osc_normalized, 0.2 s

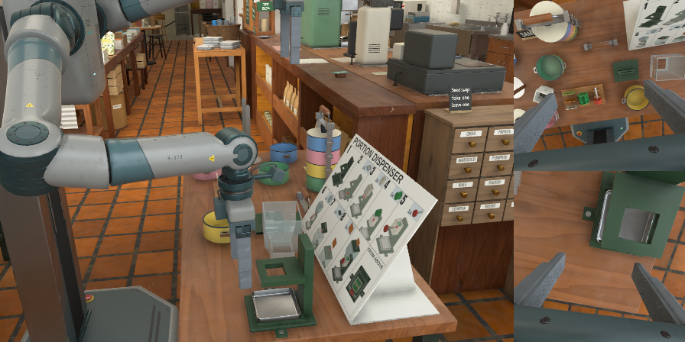R 476 -556 95, 2 0 -100, 7 -100 0, 99. L 662 -103 459, 0 0 -100, 0 -100 0, 128. Base. Camera 418 -1348 624, 11 92 -37, 99 -12 -2

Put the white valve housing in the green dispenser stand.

[-0.121, 0.262, 0.061, 0.011, -0.021, 0.088, -0.45, 0.000, 0.000, 0.000, 0.000, 0.000, 0.000, -1.00, 0.000, 0.000, 0.000]
